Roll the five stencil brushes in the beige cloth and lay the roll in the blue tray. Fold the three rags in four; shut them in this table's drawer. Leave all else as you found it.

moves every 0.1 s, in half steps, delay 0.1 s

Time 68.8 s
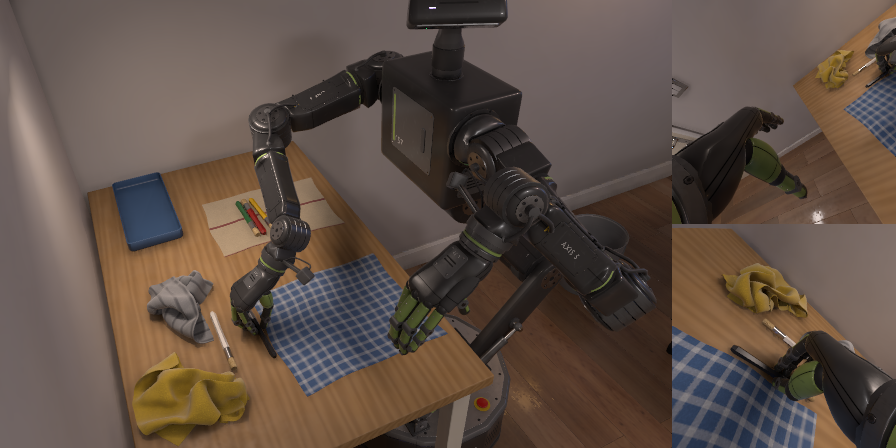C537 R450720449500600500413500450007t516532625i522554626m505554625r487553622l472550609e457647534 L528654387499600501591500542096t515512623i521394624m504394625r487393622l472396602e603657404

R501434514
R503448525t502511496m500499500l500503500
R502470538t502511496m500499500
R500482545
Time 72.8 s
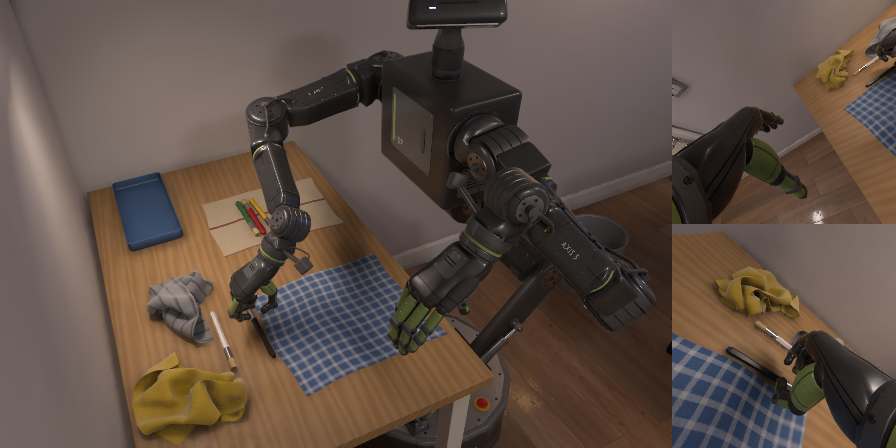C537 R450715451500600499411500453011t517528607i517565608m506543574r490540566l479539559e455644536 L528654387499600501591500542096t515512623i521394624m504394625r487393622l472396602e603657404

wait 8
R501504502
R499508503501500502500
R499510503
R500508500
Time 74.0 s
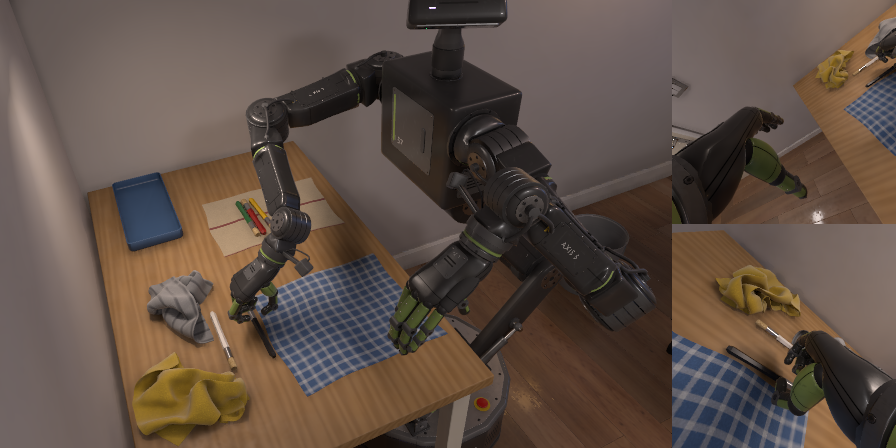C537 R450716451500600500411500454012t517528607i517566608m506543575r490540566l479539559e455645535 L528654387499600501591500542096t515512623i521394624m504394625r487393622l472396602e603657404

R500510500
R501510502
R499508503
R499508503500502500500
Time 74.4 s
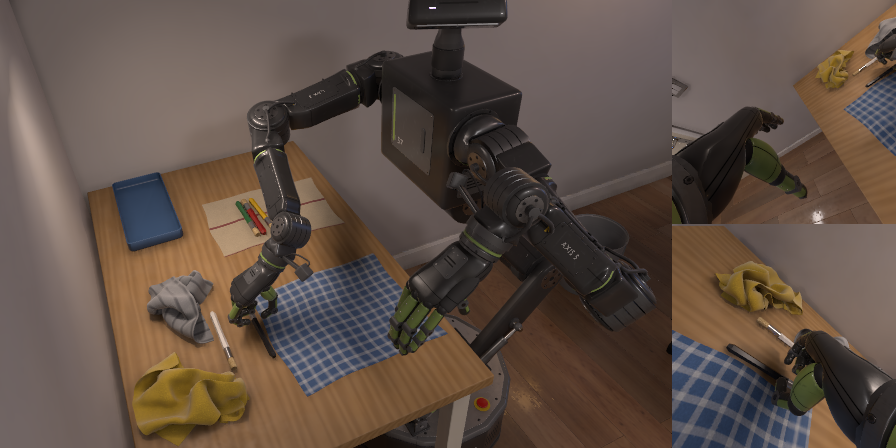C537 R450719451500600500411500453012t517528607i517566608m506543575r490540566l479539559e456646535 L528654387499600501591500542096t515512623i521394624m504394625r487393622l472396602e603657404

R501510502
R501510502
R501508502
R501508502
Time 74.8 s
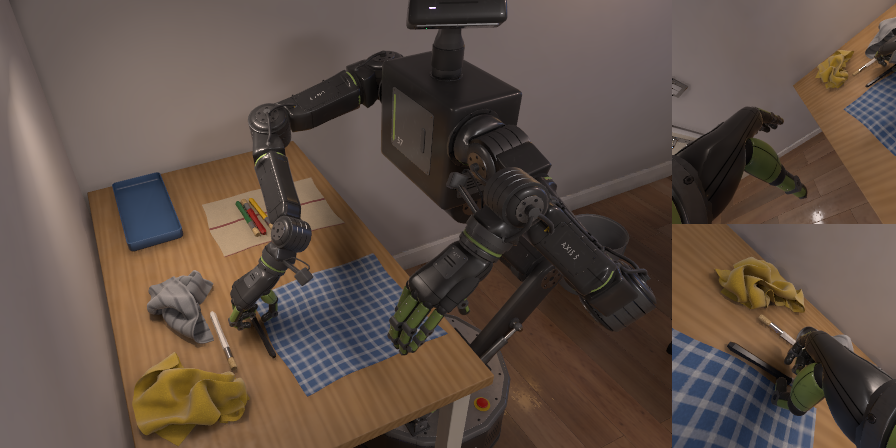C537 R450721450500600500411500454012t517528607i517566608m506543575r490540566l479539559e457648534 L528654387499600501591500542096t515512623i521394624m504394625r487393622l472396602e603657404

R501508502
R501506504
R501502504
hold
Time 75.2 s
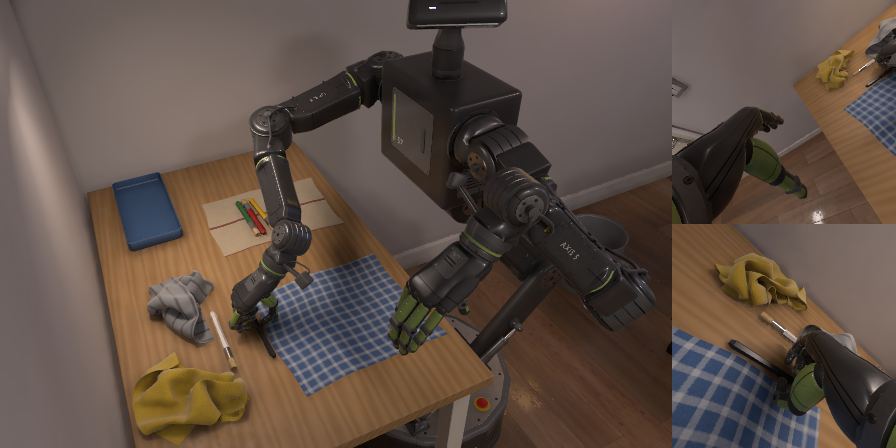C537 R450723450500600500411500454012t517528607i517566608m506543575r490540566l479539559e457649534 L528654387499600501591500542096t515512623i521394624m504394625r487393622l472396602e603657404

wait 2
R501498502
R501500502
R501502502
hold
R501500502
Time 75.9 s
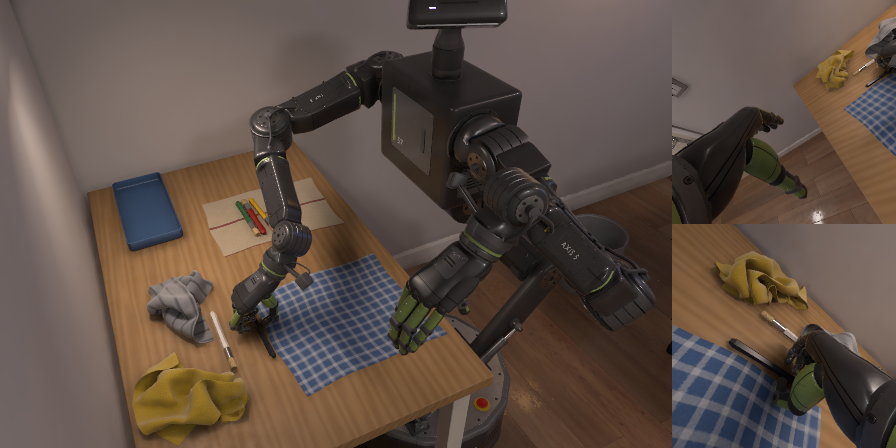C537 R450724451500600500411500454012t517528607i517566608m506543575r490540566l479539559e457649534 L528654387499600501591500542096t515512623i521394624m504394625r487393622l472396602e603657404

R501500502
R501500502
R501500502
hold
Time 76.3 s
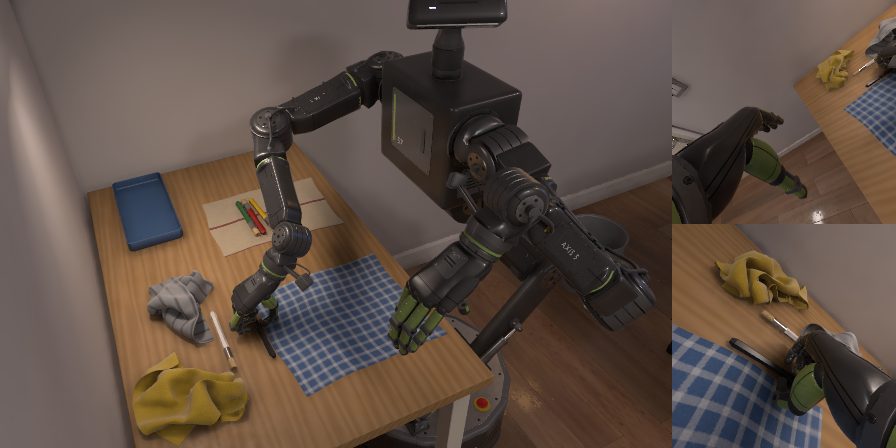C537 R450725450500600500411500454012t517528607i517566608m506543575r490540566l479539559e457650534 L528654387499600501591500542096t515512623i521394624m504394625r487393622l472396602e603657404

hold
Rt500503500i500497500
Rt501505500i501495500
Ri501495500
Ri501494500
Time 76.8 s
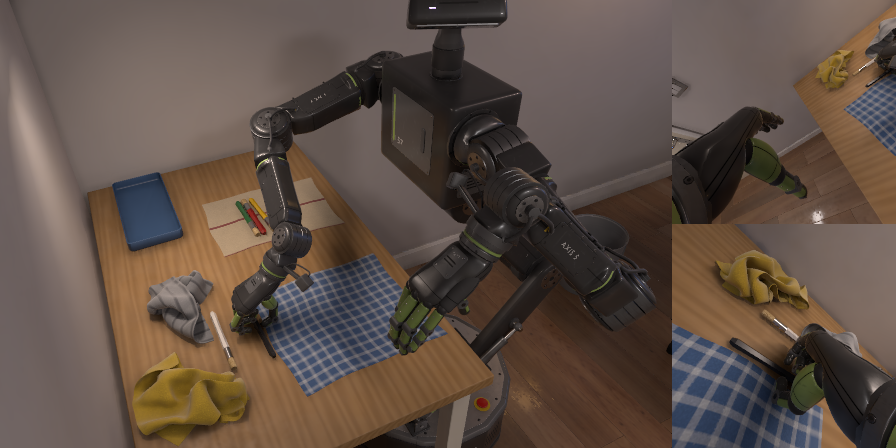C537 R450725450500600500411500454007t517531607i518563608m506543574r490540566l479539559e457650534 L528654387499600501591500542096t515512623i521394624m504394625r487393622l472396602e603657404

Ri501495500
Rt499501500i500495500
Rt499502499i500494499
Rt500500499i500498499
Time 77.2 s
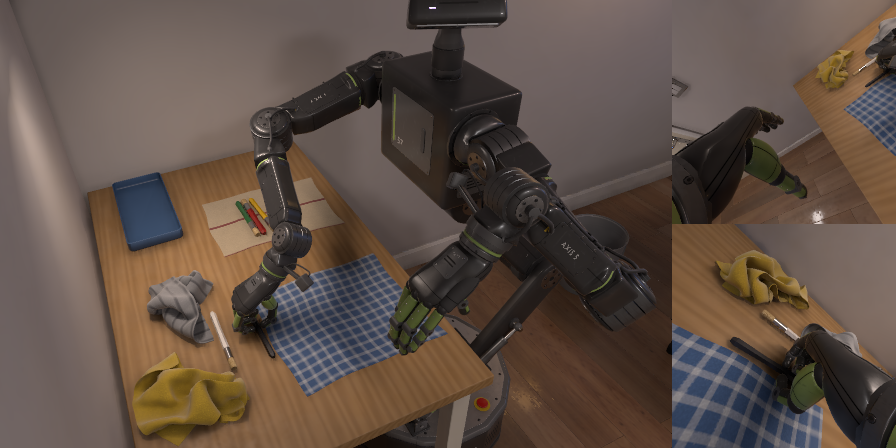C537 R450725450500600500411500454003t518533607i518558609m506543574r490540566l479539559e457650534 L528654387499600501591500542096t515512623i521394624m504394625r487393622l472396602e603657404

R501500502t501502498i501497498m500500498r500500498l500500499
Rt501504497i501497497m500500497r500500497l500500497
R501502504m500500497l501500497
Rt500504498i501495498m500500497r500500497
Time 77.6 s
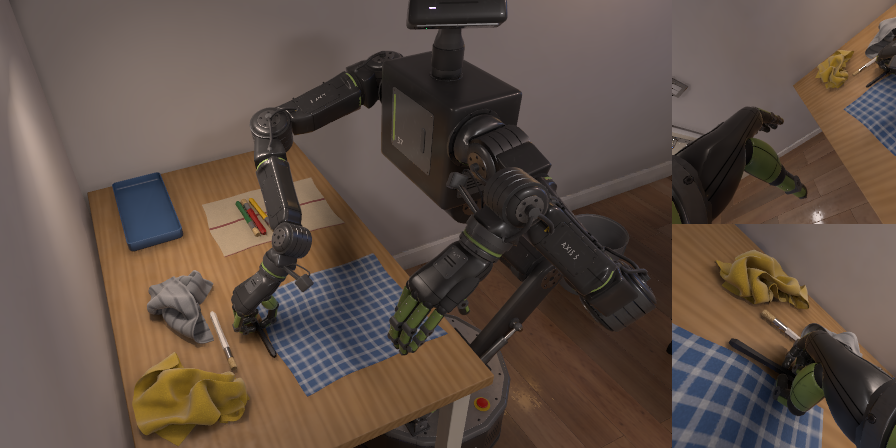C537 R450725450500600500411500454002t518533606i519557608m506543573r490540565l479539558e457650534 L528654387499600501591500542096t515512623i521394624m504394625r487393622l472396602e603657404

Rm500500497r500500497l501501497
R499500503t500503499m500500497
R501502502m500500497r500500497
Rm500500497r500500497l500500498
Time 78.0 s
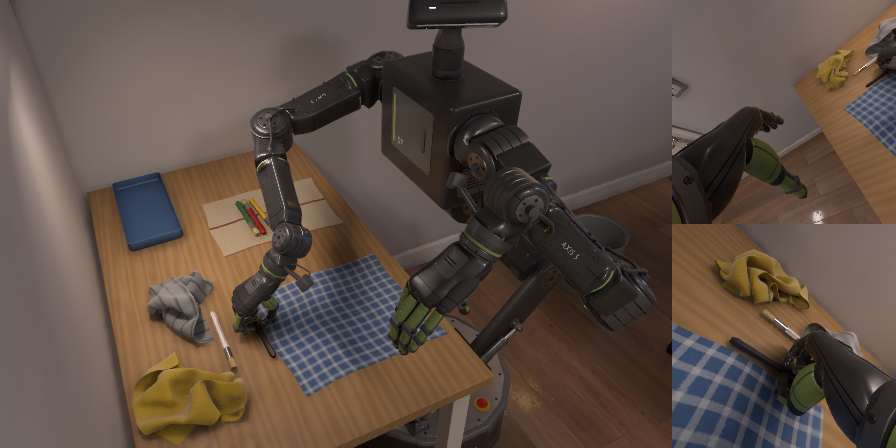C537 R450725450500600500411500454001t518534606i519557608m506543569r490540561l479540555e457650534 L528654387499600501591500542096t515512623i521394624m504394625r487393622l472396602e603657404

R501500504
Rm500500497r500501497l500500498
hold
hold
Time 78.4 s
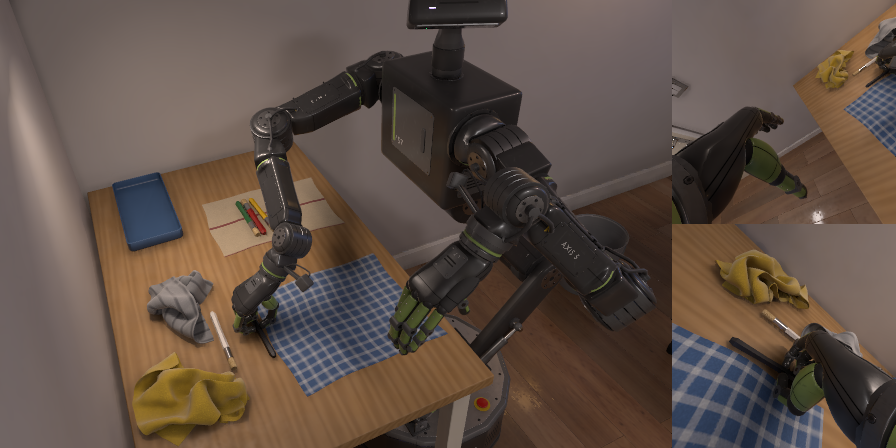C537 R450725450500600500411500454001t518534606i519557608m506543566r490540558l479540553e457650534 L528654387499600501591500542096t515512623i521394624m504394625r487393622l472396602e603657404

R501494502m500501498r500501499l500501499
R501486502
R501478502
R501474502m500501499r499501499l500501499
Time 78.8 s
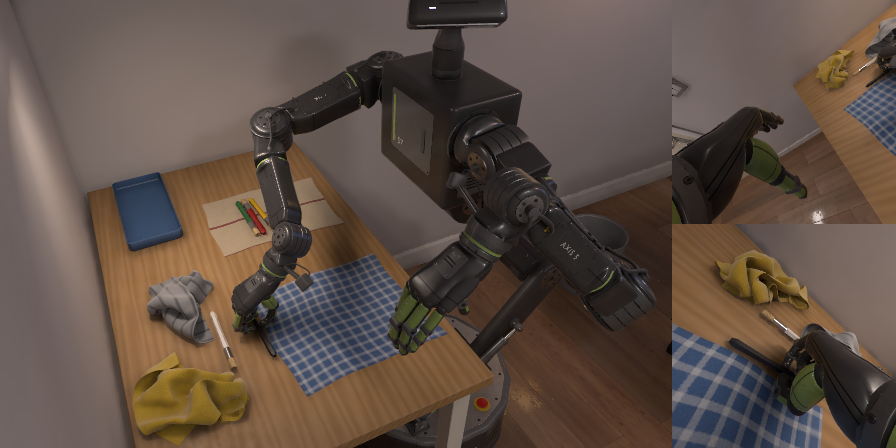C537 R450724450500600500411500454001t518534606i519557608m506544563r490541557l478541551e457649534 L528654387500600501591500542096t515512623i521394624m504394625r487393622l472396602e603657404

R501476502
R501482502
R501488502
hold
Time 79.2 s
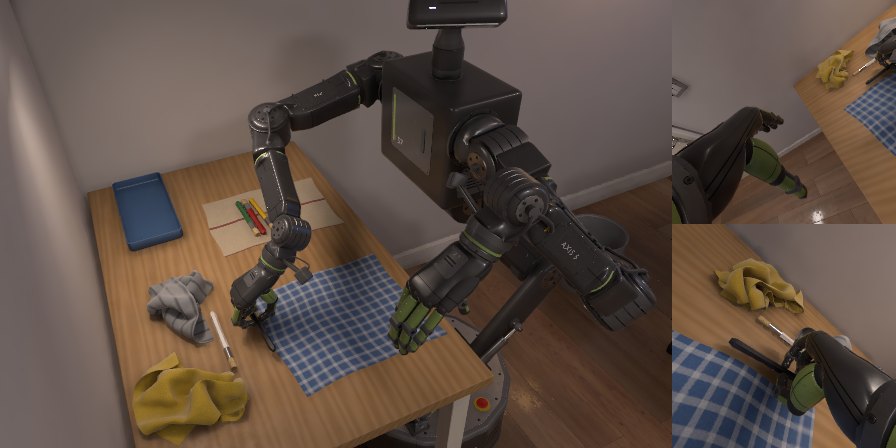C537 R450720450500600500411500454002t518534606i519557608m506545562r490542556l478542551e456646534 L528654387499600501591500542096t515512623i521394624m504394625r487393622l472396602e603657404

hold
hold
R501480525500498500500
R501464547
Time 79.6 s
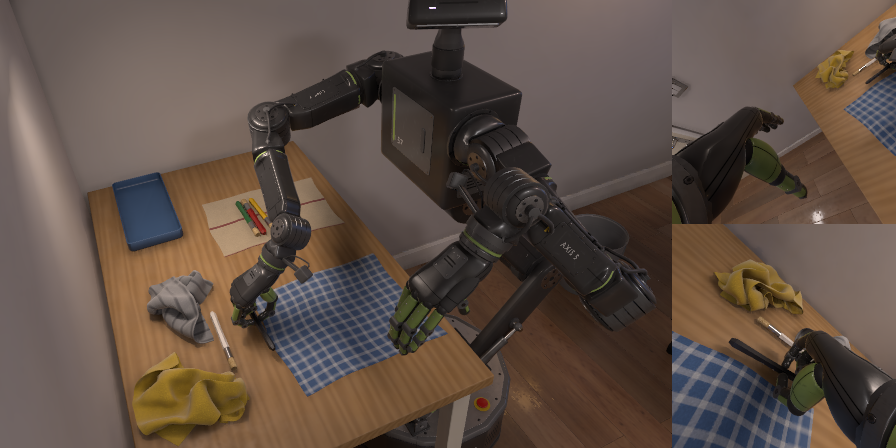C537 R450719451500600500411500454002t518534606i519557608m506545562r490542556l478542551e456646534 L528654387499600501591500542096t515512623i521394624m504394625r487393622l472396602e603657404

R499464563
R498472567
R496482568
R496488566
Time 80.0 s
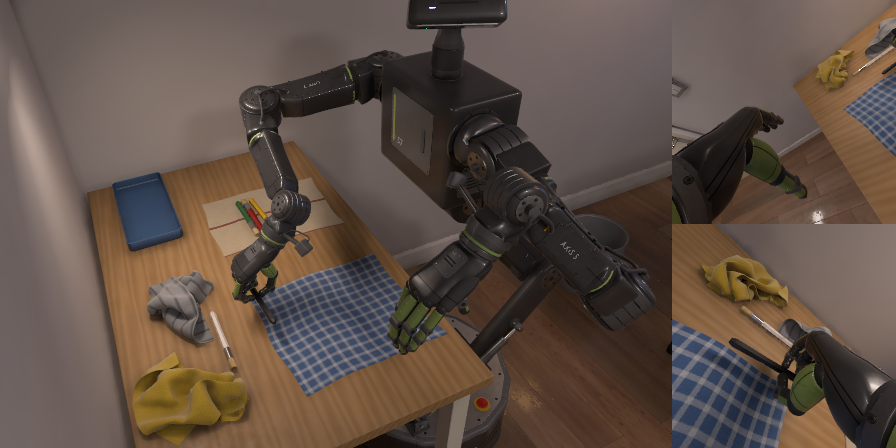C537 R449713464499600500411499453002t518534606i519557608m506545562r490542556l478542551e451641545 L528654387499600501591500542096t515512623i521394624m504394625r487393622l472396602e603657404

R495492569
R493492571
R493492571
R493492571
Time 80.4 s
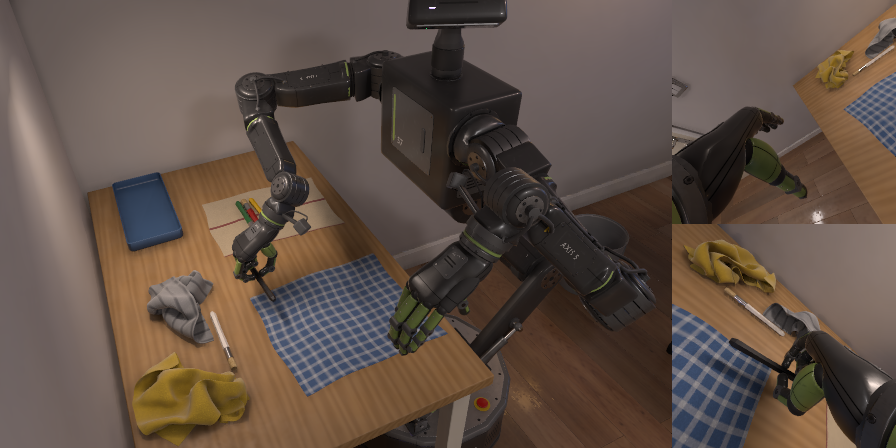C537 R448711478499600500411500454002t518534606i519557608m506545562r490542556l478542551e447638558 L528654387499600501591500542096t515512623i521394624m504394625r487393622l472396602e603658404

R492494572
R490494575
R490496573t500503499i500494497r500501500
R490496573
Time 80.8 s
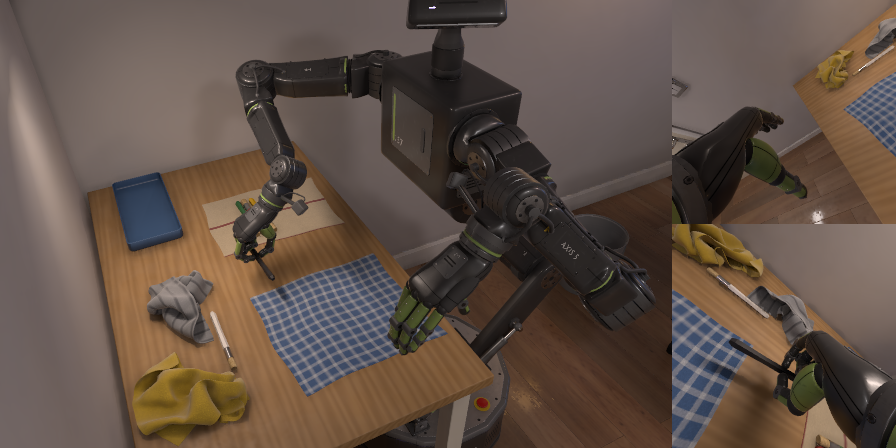C537 R446710493500600500411500454002t518534606i519557608m506545562r490542556l478542551e446637573 L528654387499600501591500542096t515512623i521394624m504394625r487393622l472396602e603658404

R490496573
R488496573
R487496572
R487498572
